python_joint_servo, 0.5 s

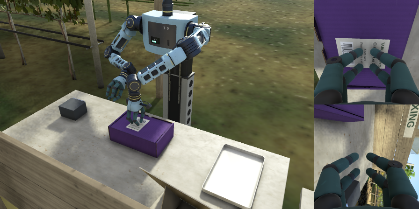R joints 16 40 -59 123 151 64 -107, 495 -106 168, 92 8 -38, 38 3 93, 14, tips 19 -23 131, 19 7 131, -19 6 131, -19 -22 131. L joints 96 17 -126 69 -71 61 50, 552 117 115, 0 0 -100, 100 8 0, 13, tips 19 15 131, 19 -14 131, -19 -15 131, -19 14 131. Torso joints 776. Base. Camera 1339 774 856, -70 -47 -53, -55 84 -1
right.servo_j([0.280, 0.698, -1.038, 2.154, 2.631, 1.124, -1.859])
right.gripper.move(0.014)
right.move_thumb(0.019, -0.023, 0.131)
right.move_index(0.019, 0.007, 0.131)
right.move_middle(-0.019, 0.006, 0.131)
right.move_ring(-0.019, -0.022, 0.131)
left.servo_j([1.670, 0.288, -2.191, 1.198, -1.237, 1.065, 0.876])
left.gripper.move(0.013)
left.move_thumb(0.019, 0.015, 0.131)
left.move_index(0.019, -0.014, 0.131)
left.move_middle(-0.019, -0.015, 0.131)
left.move_ring(-0.019, 0.014, 0.131)
torso.move(0.776)
base.move(0.000, 0.000, 0.000)

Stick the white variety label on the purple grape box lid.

right.servo_j([0.278, 0.701, -1.035, 2.152, 2.627, 1.123, -1.854])
right.move_thumb(0.019, -0.022, 0.131)
right.move_index(0.019, 0.008, 0.132)
right.move_middle(-0.019, 0.005, 0.131)
left.servo_j([1.648, 0.252, -2.186, 1.173, -1.239, 1.061, 0.892])
left.move_thumb(0.019, 0.015, 0.132)
left.move_index(0.019, -0.015, 0.131)
